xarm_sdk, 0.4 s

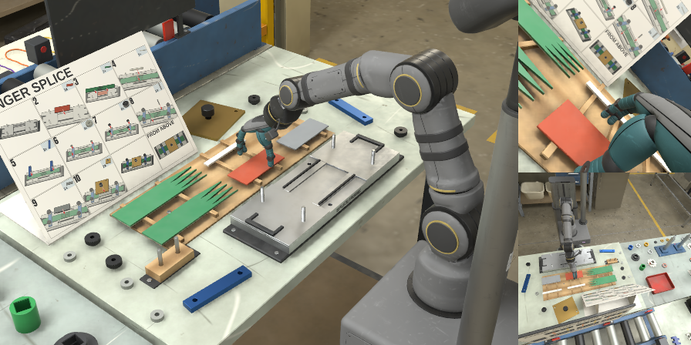R 550 -32 44, 0 0 -100, 100 0 0, 68, tips 13 -1 105, 20 80 106, 5 80 105. Base. Camera -328 978 953, 53 -62 -58, -77 -64 -2
arm.set_servo_cartesian([549.9, -31.5, 43.6, 180.0, 0.0, 90.0])
arm.set_gripper_position(722)
arm.move_thumb(12.9, -1.2, 104.5)
arm.move_index(19.8, 80.0, 105.6)
arm.move_middle(5.2, 79.8, 105.2)
base.move(0.0, 0.0, 0.0)

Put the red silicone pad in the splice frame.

arm.set_servo_cartesian([553.3, -34.5, 21.3, 179.9, 0.0, 90.0])
arm.set_gripper_position(659)
arm.move_thumb(12.9, 2.8, 104.5)
arm.move_index(19.8, 77.0, 105.6)
arm.move_middle(5.2, 75.8, 105.2)
base.move(0.1, -0.1, 0.0)
